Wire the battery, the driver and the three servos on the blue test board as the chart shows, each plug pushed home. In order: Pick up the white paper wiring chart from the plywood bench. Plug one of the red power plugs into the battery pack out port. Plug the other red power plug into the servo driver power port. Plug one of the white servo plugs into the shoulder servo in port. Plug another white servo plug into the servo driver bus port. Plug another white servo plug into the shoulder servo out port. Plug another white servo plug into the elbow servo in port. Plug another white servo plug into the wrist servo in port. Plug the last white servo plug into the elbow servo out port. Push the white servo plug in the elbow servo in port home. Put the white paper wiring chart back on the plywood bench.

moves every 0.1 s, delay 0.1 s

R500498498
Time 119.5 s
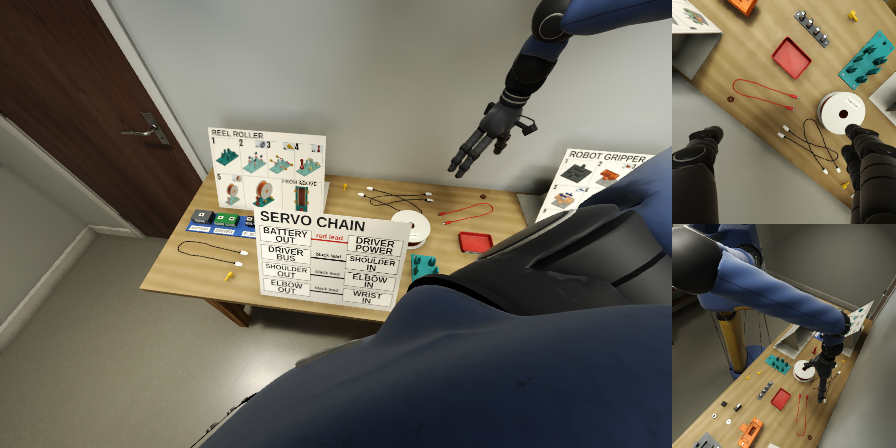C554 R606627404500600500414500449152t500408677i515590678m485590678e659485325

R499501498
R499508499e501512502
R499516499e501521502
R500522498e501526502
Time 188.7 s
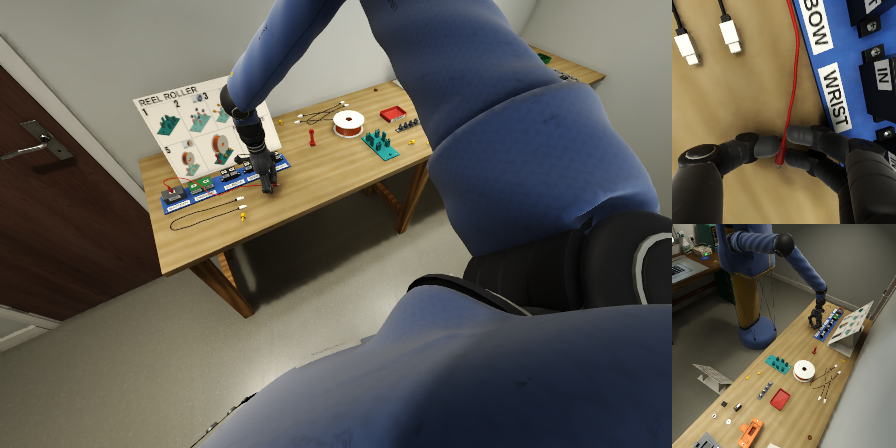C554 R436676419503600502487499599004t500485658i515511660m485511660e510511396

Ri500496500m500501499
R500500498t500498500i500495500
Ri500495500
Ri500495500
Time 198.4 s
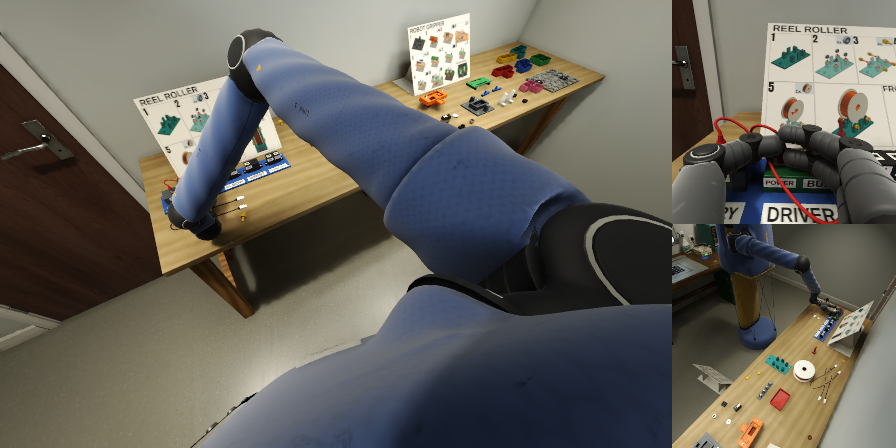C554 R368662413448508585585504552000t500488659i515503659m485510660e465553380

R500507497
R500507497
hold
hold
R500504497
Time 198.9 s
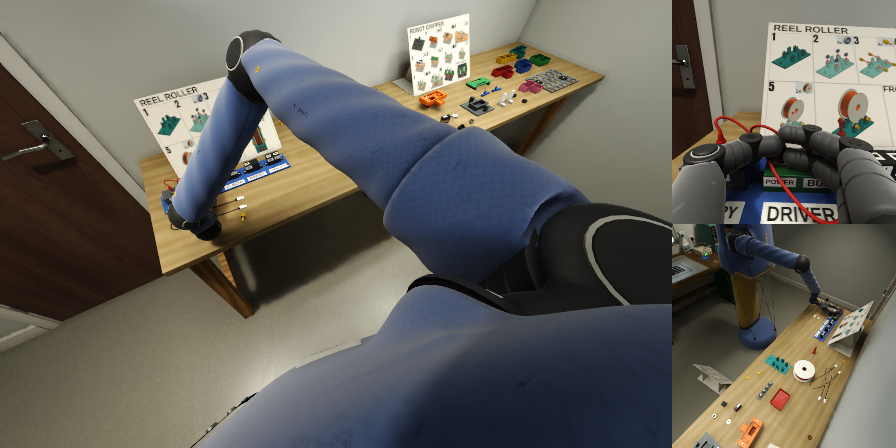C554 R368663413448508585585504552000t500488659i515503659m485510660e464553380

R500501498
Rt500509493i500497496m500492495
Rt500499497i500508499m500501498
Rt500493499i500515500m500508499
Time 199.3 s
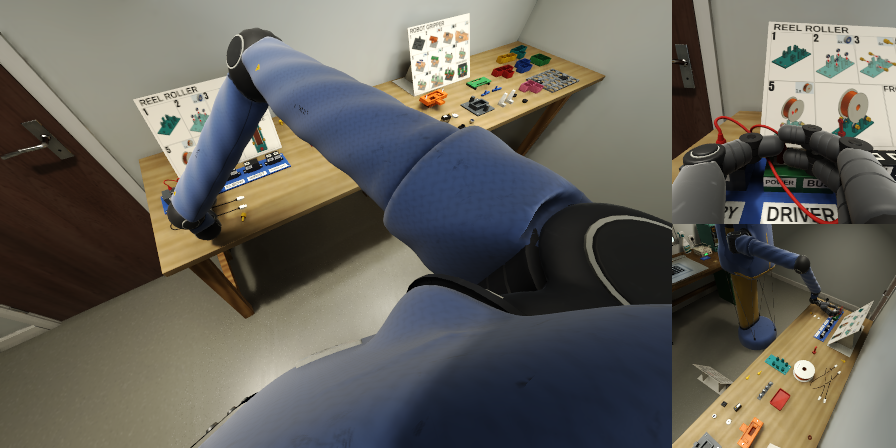C554 R368662413448509585585504552000t500488659i515503659m485510660e465553380

Rt500492500i500515501m500509500
R501501497t500492501i500511502m500510501
Rt500497501i500504501m500509502
Rm500508502
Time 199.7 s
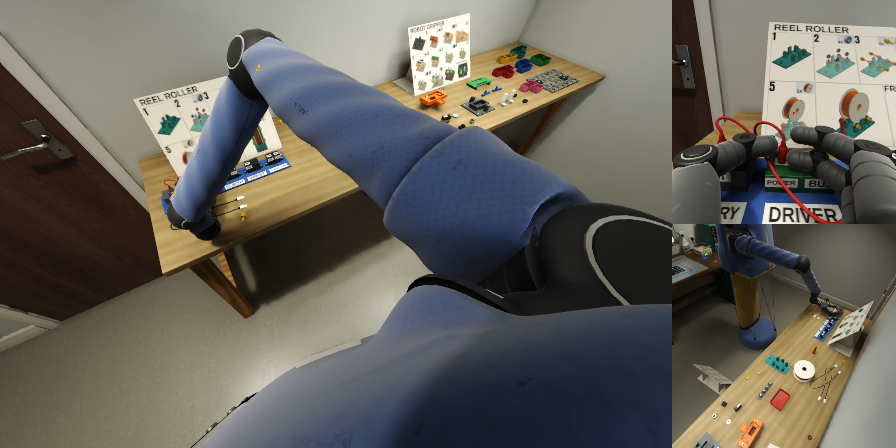C554 R368662413448509585585504552013t500480658i515518659m485515659e465553380

Rt500501500m500507502
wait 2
Rm500505502
hold
Rt500498500i500502500m500506502
R504500495m500506502
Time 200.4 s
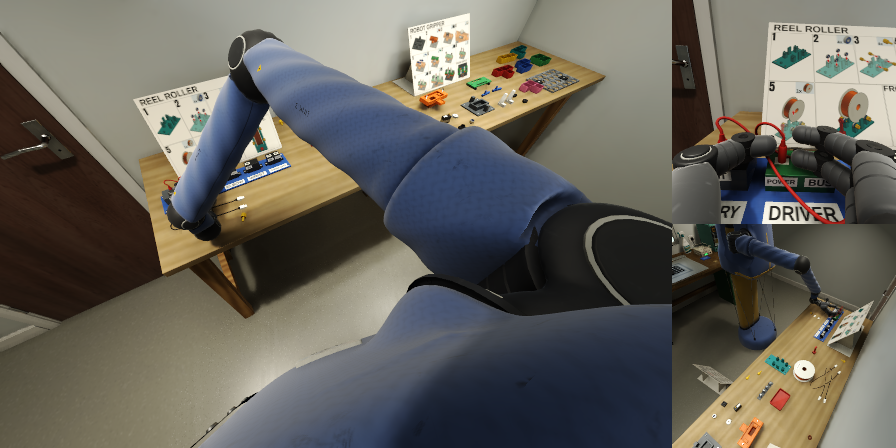C554 R368662413448509585585504552017t500480659i515519660m485519660e465553380

R507498490m500506502
R510495485
R511490481
R512482478m500498499
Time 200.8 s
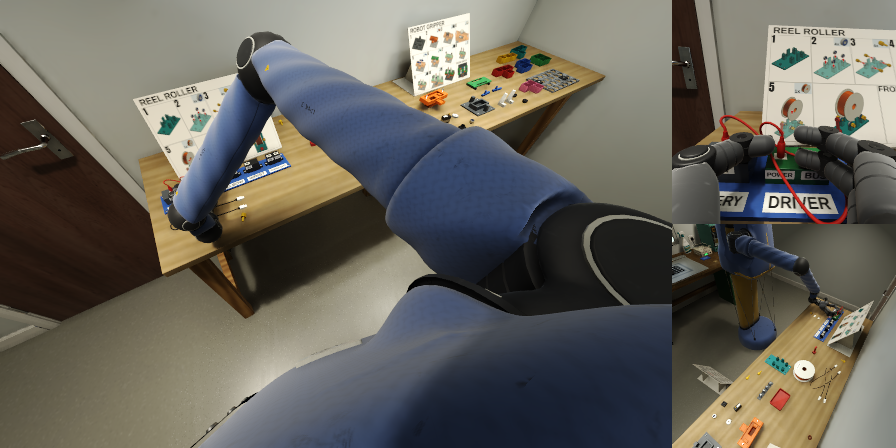C554 R371661409448509585585504552022t500478659i515520660m485525661e469555382

R511473478m500496499
R509463481
R506457487m500497499
R503460492
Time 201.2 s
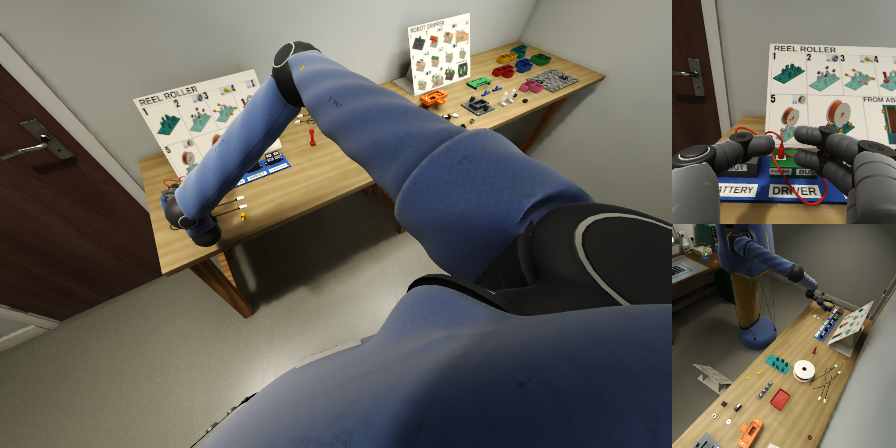C554 R375650401448509585585505552021t500478659i515520660m485522661e484562391

R500468495
R498481497
hold
hold
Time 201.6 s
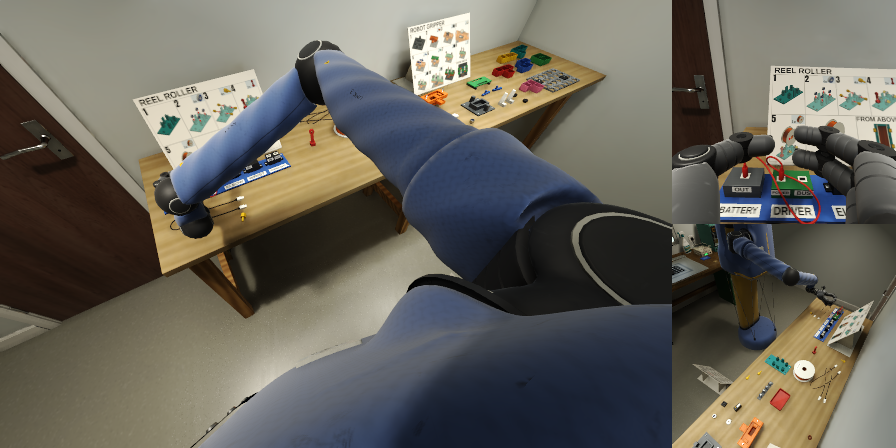C554 R376637400448509585585505552020t500478659i515520660m485521660e492562395

hold
hold
B503495500
B508485501
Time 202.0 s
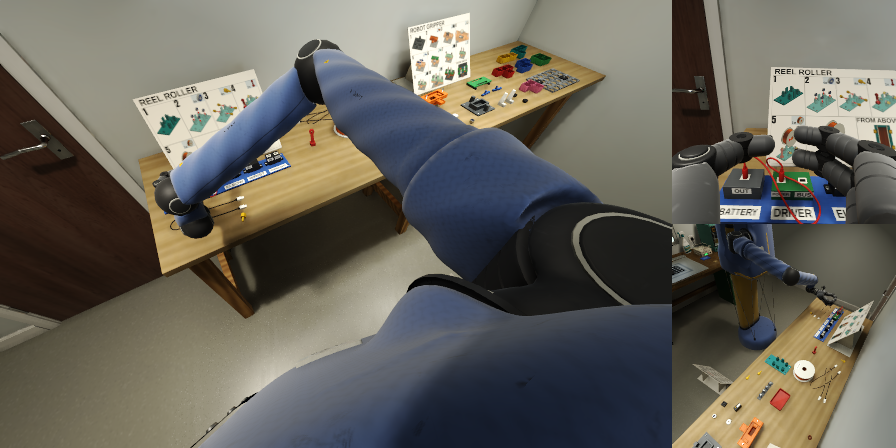C554 R376637400448508585585505552020t500478659i515520660m485521660e492562395

B513474502
B517465502
B521457503
B525450503
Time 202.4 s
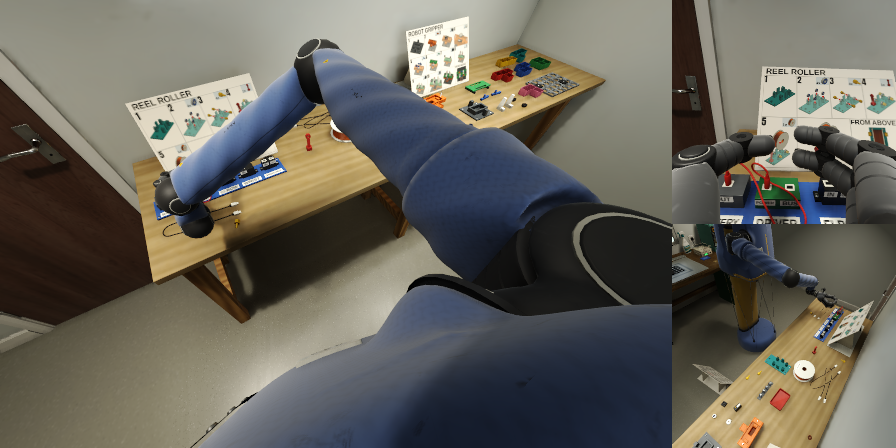C554 R376637401448508585585505552020t500478659i515520660m485521660e493562396

B527446503
B527445503
B527446503
B526449503
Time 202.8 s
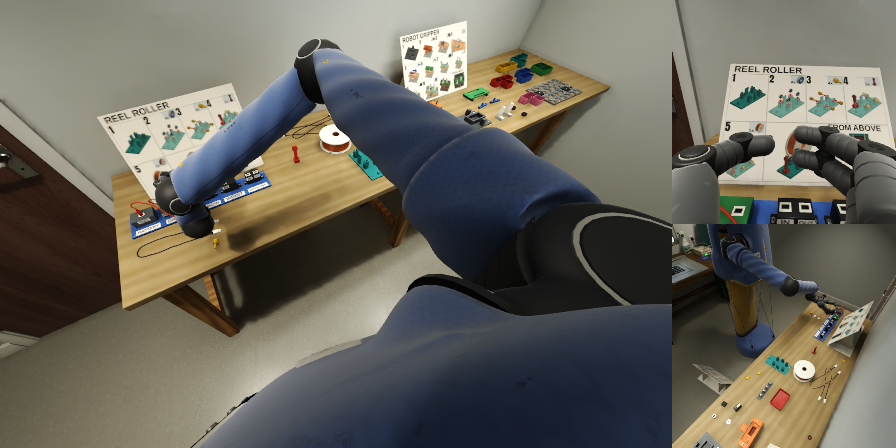C554 R376637400448508585585505552020t500478659i515520660m485521660e492562395

B523454502
B519461502
B514471501
B509481501
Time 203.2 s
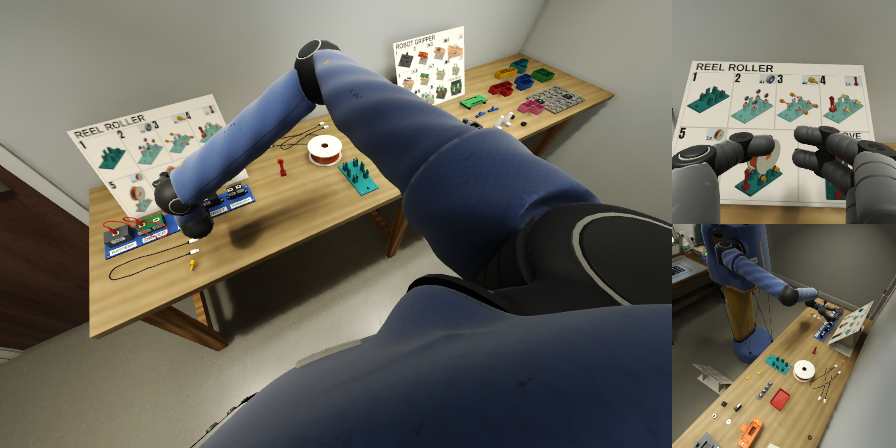C554 R375637399448508585585505552020t500478659i515520660m485521660e492562393

hold
hold
hold
hold
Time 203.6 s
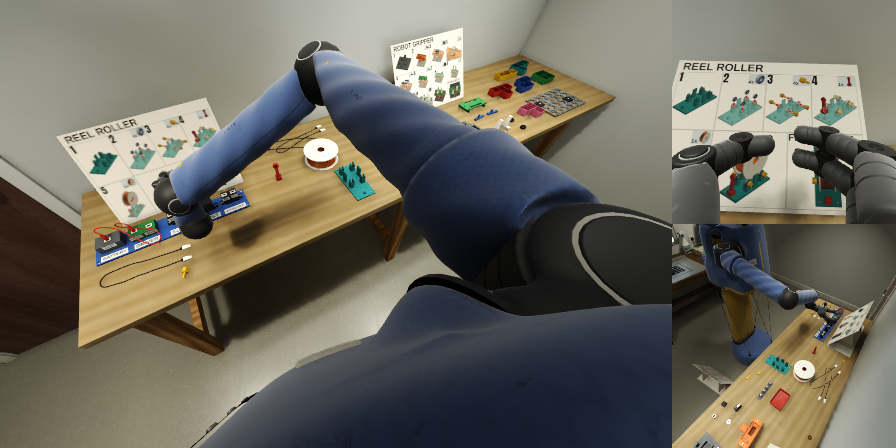C554 R375637399448508585585505552020t500478659i515520660m485521660e492563394

hold
hold
hold
hold
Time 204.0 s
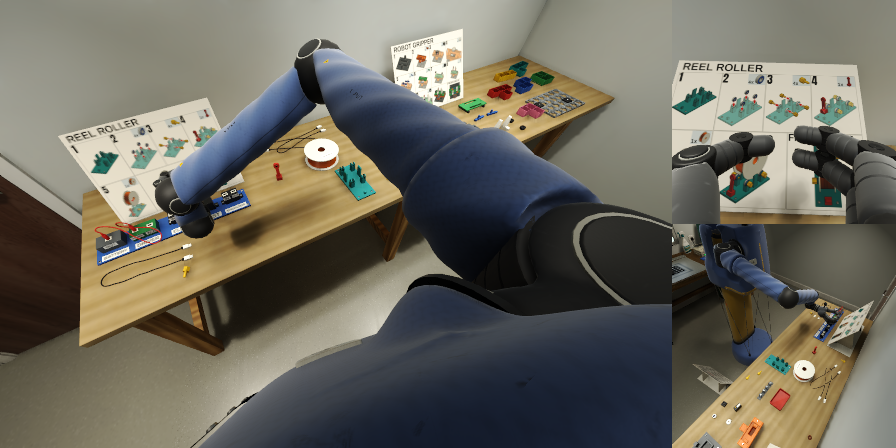C554 R376637400448508585585505552020t500478659i515520660m485521660e492562394

R499499492498498494500
R500500487496495488500
R500501480495491481500e487446496
R499502474494489475500e482430491
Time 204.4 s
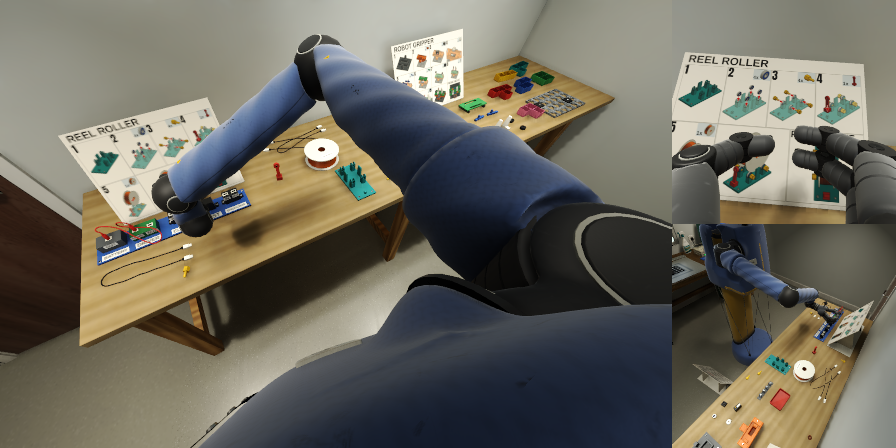C554 R376638397446515583583499555020t500478659i515520660m485521660e492558395

R498501472494488472500e481425487
R498501471494487471500e484428485
R498502472494486471500e491442487
R498502472495486471500
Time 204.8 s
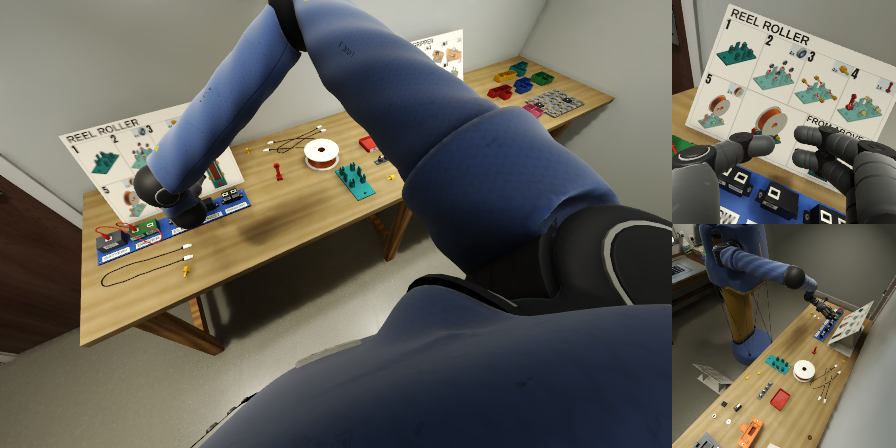C554 R376640386442541571567474570020t500478659i515520660m485521660e485531390

R498503472495485471500
R497503471495485471500
R496503471495484472500
R496503470494484473500
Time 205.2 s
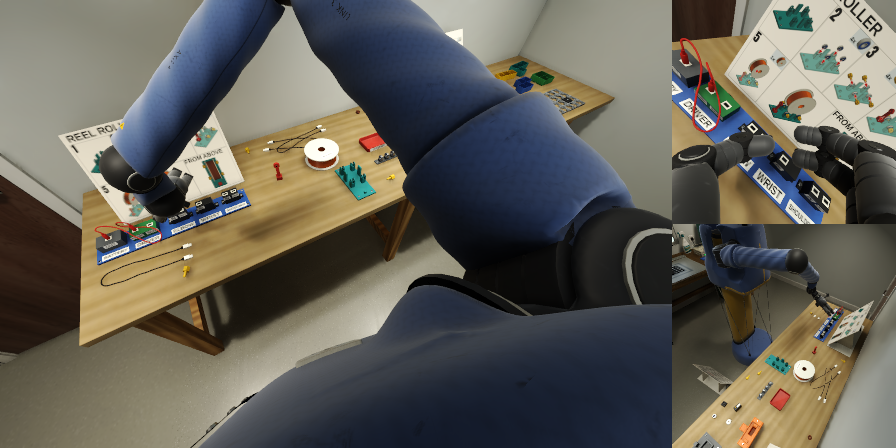C554 R376643373453569555530454584020t500478659i515521660m485521660e479512383

R496504470493484473500
R495505471492484473500
R495508471490484474500
R495511471488484475500e477502485
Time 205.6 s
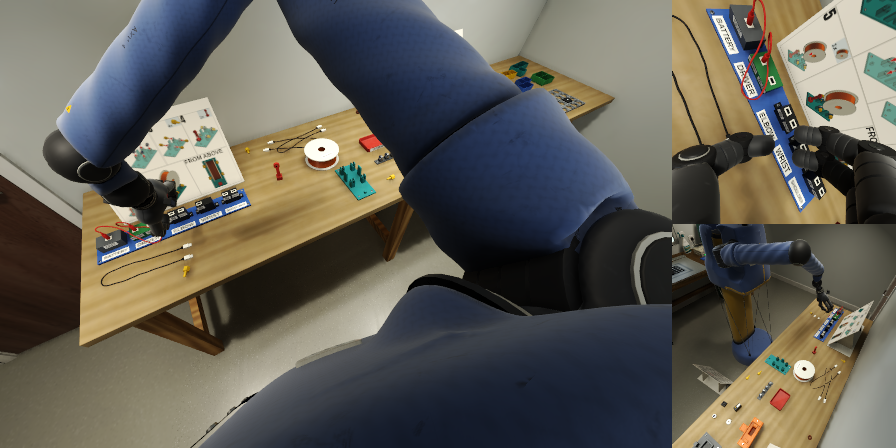C554 R375646362470586541495456590020t500478659i515521660m485521660e473509378

R496516474485485477500e475503483
R496520478483486479500e476512486
R496519485484489484500e482521493
R497516492486493489500
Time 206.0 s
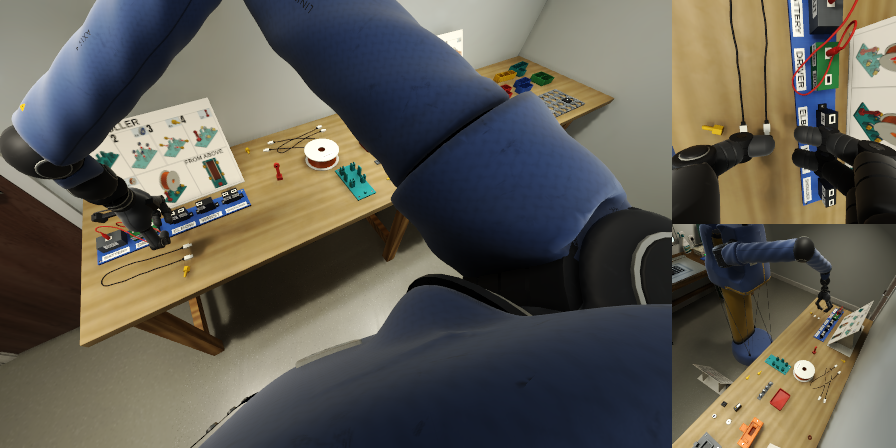C554 R375653351495598518463481591020t500478659i515521660m485521660e464510372

R498511497490497493500
R500506498494499497500
R500502499498499499500
R500499499
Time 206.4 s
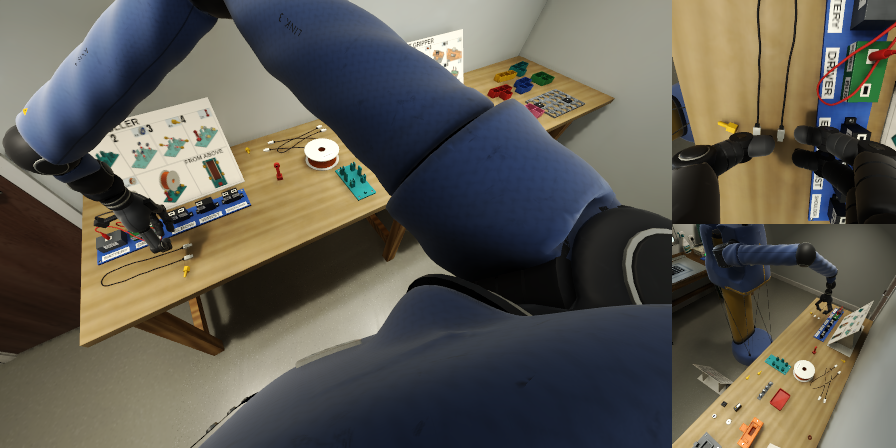C554 R375659349507600503456500590020t500478659i515521660m485521660e461516371

hold
hold
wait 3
R500499500
hold
